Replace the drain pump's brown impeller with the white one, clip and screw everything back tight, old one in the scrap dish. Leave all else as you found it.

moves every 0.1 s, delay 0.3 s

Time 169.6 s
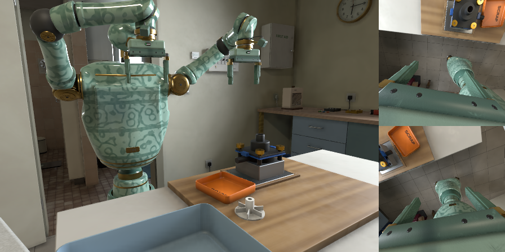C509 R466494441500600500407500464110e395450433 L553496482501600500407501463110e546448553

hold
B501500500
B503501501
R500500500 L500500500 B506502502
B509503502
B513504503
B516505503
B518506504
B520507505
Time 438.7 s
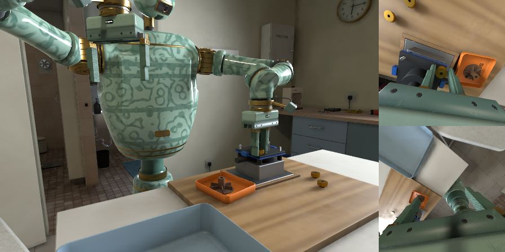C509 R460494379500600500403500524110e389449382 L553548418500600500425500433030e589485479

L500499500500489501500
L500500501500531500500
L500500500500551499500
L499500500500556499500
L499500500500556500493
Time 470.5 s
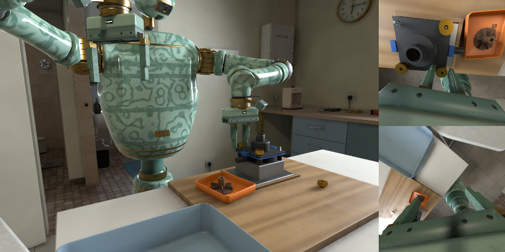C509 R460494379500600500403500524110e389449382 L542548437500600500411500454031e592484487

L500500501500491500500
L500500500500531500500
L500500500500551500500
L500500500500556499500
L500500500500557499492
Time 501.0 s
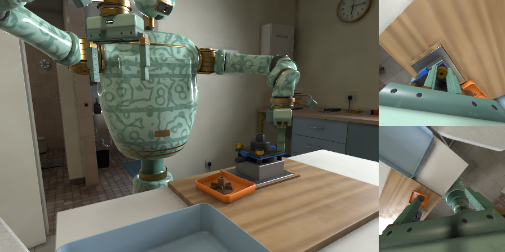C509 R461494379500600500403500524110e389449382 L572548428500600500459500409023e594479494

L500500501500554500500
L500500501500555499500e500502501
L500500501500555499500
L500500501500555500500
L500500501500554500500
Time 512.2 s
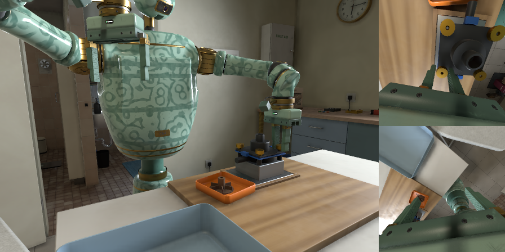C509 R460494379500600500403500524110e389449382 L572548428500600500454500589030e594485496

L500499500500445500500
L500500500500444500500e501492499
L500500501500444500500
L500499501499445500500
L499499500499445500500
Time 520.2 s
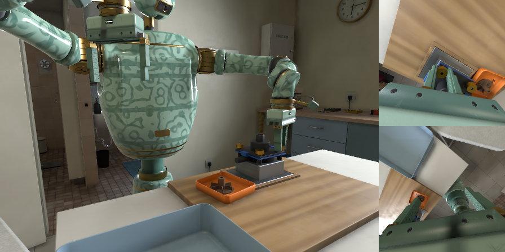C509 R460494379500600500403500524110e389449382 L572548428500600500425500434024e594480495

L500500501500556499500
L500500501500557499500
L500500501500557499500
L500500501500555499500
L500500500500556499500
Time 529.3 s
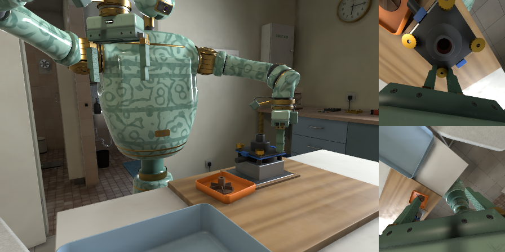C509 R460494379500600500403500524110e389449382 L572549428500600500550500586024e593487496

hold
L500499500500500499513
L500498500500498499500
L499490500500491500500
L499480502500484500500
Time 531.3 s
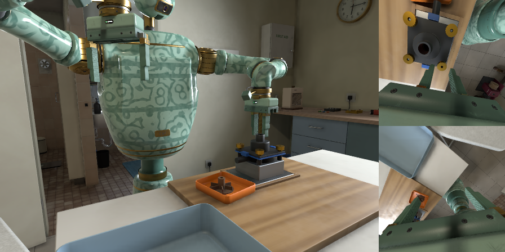C509 R460494379500600500403500524110e389449382 L561541448500600500442500582036e596479510

L500499500499444500500
L499499500499445501500
L500499500499444501500e500494499
L500500501500444500500
L500500501500444500500
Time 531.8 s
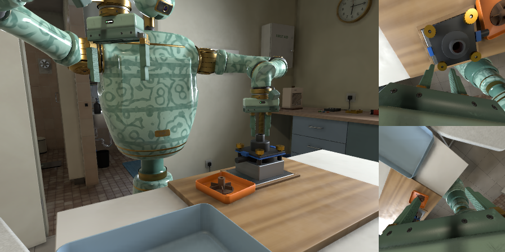C509 R460494379500600500403500524110e389449382 L561541448501600500400501494036e596478510

L500499500500443501500
L500499500499448501500
L500500500499467500500
L499500501
L499499501500498500500
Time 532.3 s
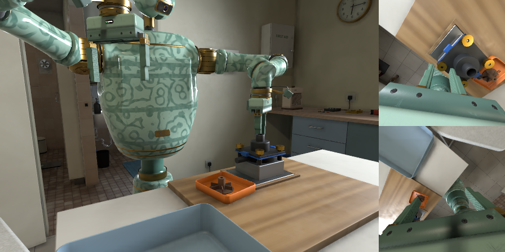C509 R460494379500600500403500524110e389449382 L561541448500600500454500411036e596476509

hold
L500500500
hold
hold
hold
L499504501500492500500
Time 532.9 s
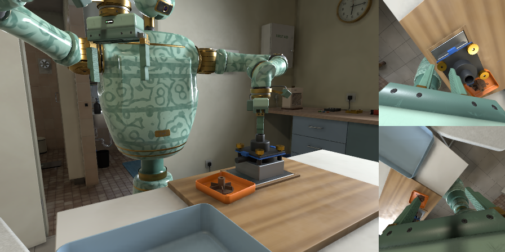C509 R460494379500600500403500524110e389449382 L561541448500600500473500404036e596475509

L499509501500484500500
L499513500500480500500
L499514500500480500500
L499512500500480500500
L500509501500482500500
L500505501500488500500
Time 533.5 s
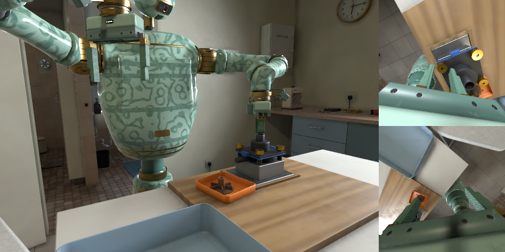C509 R460494379500600500403500524110e389449382 L561544448500600500491500400036e596477509

hold
hold
L500500500499501500464
hold
L500499500500500500500
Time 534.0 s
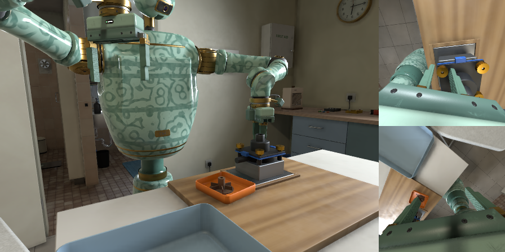C509 R461494379500600500403500524110e389449382 L561549448500600501517501401036e596478508

hold
hold
hold
L500499501500523500500
L500499501500546500500
L500499501501557500500
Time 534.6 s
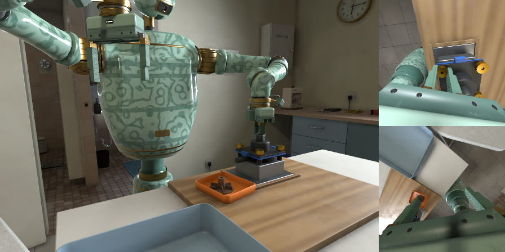C509 R461494379500600500403500524110e389449382 L561549448500600500516500401022e596478508

L500499501501557500500
L499499500501557500500e500499498
L499499500501557499500
L499499500501556499500
L499499500500556499500
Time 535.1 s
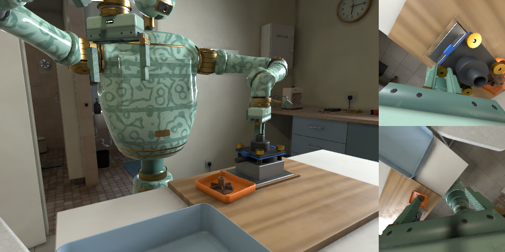C509 R461494379500600500403500524110e389449382 L561549448500600500437500422022e596479509

L499499500500557499500
L499499500500556499500
L499499500500557499500
L499499500500555499500
L498499500500548499500
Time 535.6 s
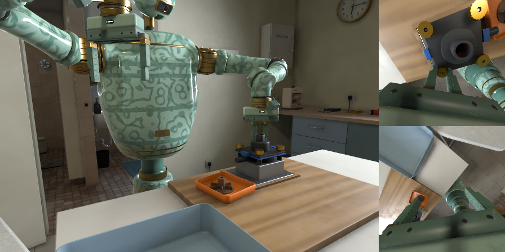C509 R461494379500600500403500524110e389449382 L561549448500600500401500515022e595480509

L498499500500539499500
L498499500500535499500
L498499500500534499500
L498499500500533500500
L498499501500533500500
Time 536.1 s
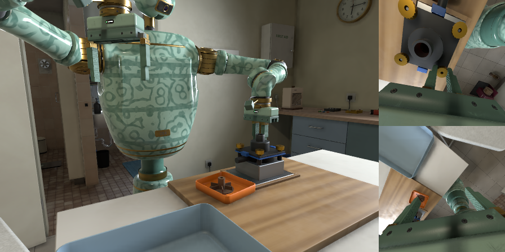C509 R461494379500600500403500524110e389449382 L561549448500600500447500585022e595481509

L498499501500534500500e500498499
L498499501500534500500
L498499501500534500500
L498499501500534500500
L498499501500535500500
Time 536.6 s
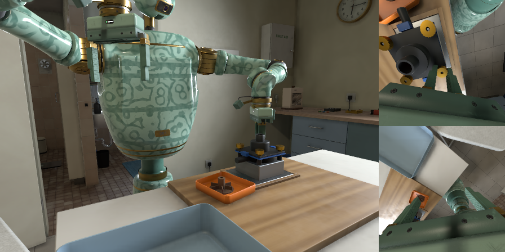C509 R461494379500600500403500524110e389449382 L561549448500600500506500600022e595482509

L498499501500533500500
L499499501500499500500
L500499501500485500500
hold
hold
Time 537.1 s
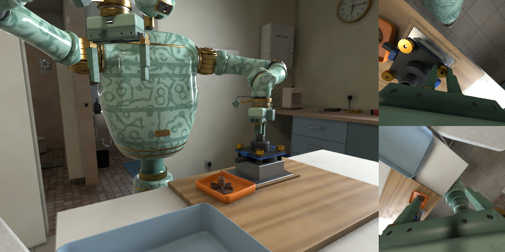C509 R461494379500600500403500524110e389449382 L561549448500600500557500582022e595482509

hold
L500499500500516500500
L500499500500531500500
L500499500500525500500
L500499501500512500500
hold
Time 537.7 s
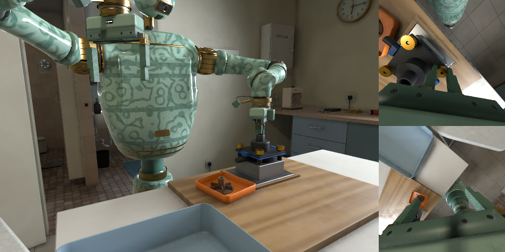C509 R460494379500600500403500524110e389449382 L561549448500600500553500585022e595482509

hold
L499499501500501500514
L500498501
L500490500
L500481500
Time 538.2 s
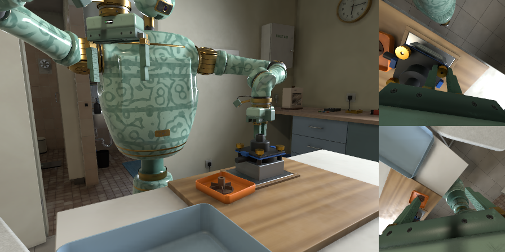C509 R460494379500600500403500524110e389449382 L561549448500600500570500572022e595483509

L500472501
L502466503
L509458509
L516454516500500499500
L521454521
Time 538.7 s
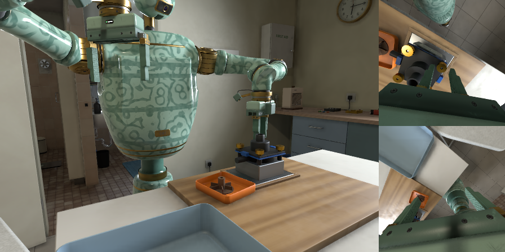C509 R461494379500600500403500524110e389449382 L561542448500600500570500571036e595480510

L522460522500500500540
L518473518501500500540
L513487512501500500526
L506496506
L502499502
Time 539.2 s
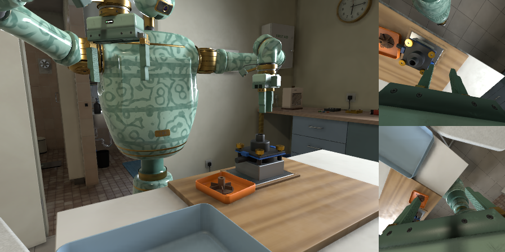C509 R460494379500600500403500524110e389449382 L569519456500600499571500571054e595471523

hold
hold
hold
hold
hold
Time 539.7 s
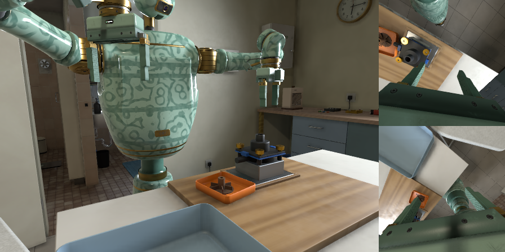C509 R460494379500600500403500524110e389449382 L572516459500600500571500571080e594470527

hold
hold
hold
hold
hold
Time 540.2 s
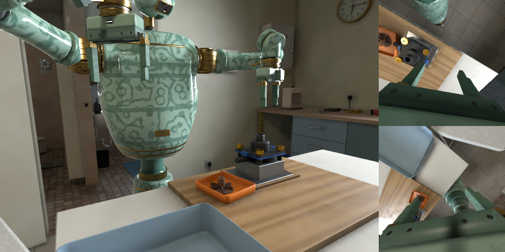C509 R460494379500600500403500524110e389449382 L572516459500600500571500571080e594470527

done
